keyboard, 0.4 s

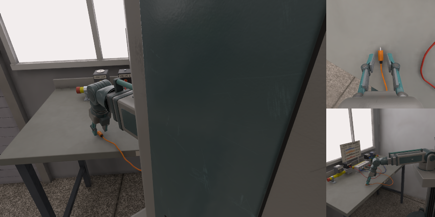R -276 522 720, -26 91 32, 78 0 62, 32. Base. Camera 558, -1 51 86, 100 3 0

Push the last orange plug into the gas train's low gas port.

> f9
